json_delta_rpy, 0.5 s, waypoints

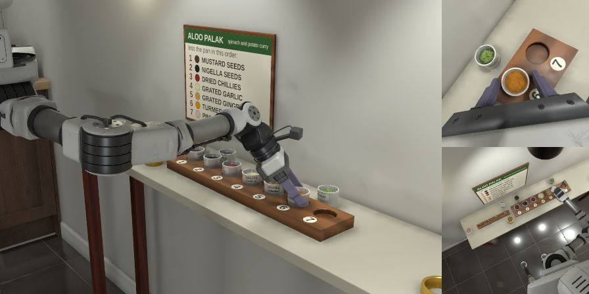R 793 -349 49, 47 -36 -80, -61 -79 0, 68. Camera 27 -1226 536, 51 81 -31, 85 -53 0

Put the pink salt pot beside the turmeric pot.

{"arm": {"position": {"x": -2.5, "y": 13.6, "z": 35.5}, "rotation": {"roll": 0.1, "pitch": 0.0, "yaw": 1.0}}}
